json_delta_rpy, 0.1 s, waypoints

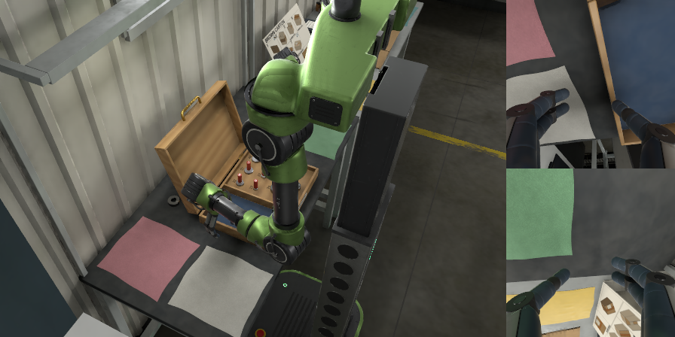R 389 -672 89, 20 -22 -95, 97 18 16, 59, tips 0 -39 145, 12 38 147, -12 38 147. L 309 114 84, -16 9 -98, -37 -93 -3, 61, tips 0 40 145, 12 -39 147, -12 -38 147. Base. Camera -202 896 1357, 31 -61 -73, -89 -45 0

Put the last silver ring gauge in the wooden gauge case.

{"right": {"position": {"x": -14.3, "y": -17.0, "z": -3.8}, "rotation": {"roll": 1.4, "pitch": -3.7, "yaw": -13.5}, "thumb": {"thumb_x": 0.0, "thumb_y": -0.3, "thumb_z": 0.0}, "index": {"index_x": 0.0, "index_y": 0.4, "index_z": 0.0}, "middle": {"middle_x": 0.0, "middle_y": 0.4, "middle_z": 0.0}}, "left": {"position": {"x": 43.5, "y": 48.3, "z": -3.9}, "rotation": {"roll": 0.3, "pitch": -0.4, "yaw": 11.4}, "index": {"index_x": 0.0, "index_y": 0.0, "index_z": -0.1}, "middle": {"middle_x": 0.0, "middle_y": -0.2, "middle_z": 0.0}}, "base": {"forward": -0.2, "left": -0.4, "turn_left": 0.0}}
